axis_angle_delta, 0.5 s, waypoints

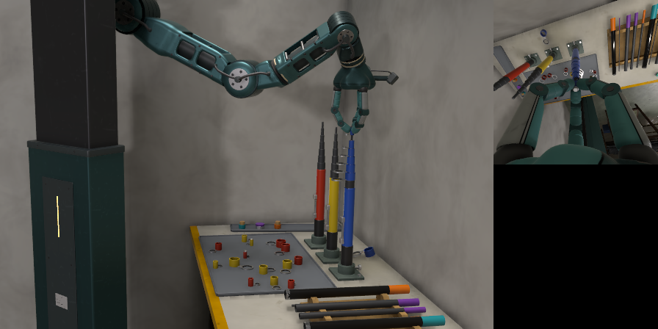R 310 -515 378, 0 0 -100, -100 -3 0, 5, tips 0 -11 152, 9 5 151, -9 5 151. Base. Camera -1062 -1232 548, 79 59 -17, 61 -80 1

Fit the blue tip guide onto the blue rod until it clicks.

position: 0.0 0.0 -0.8; gripper: 0.0; thumb: 0.0 0.2 -0.1; index: -0.2 -0.1 -0.1; middle: 0.3 -0.1 -0.1
base: 0.0 0.0 0.0
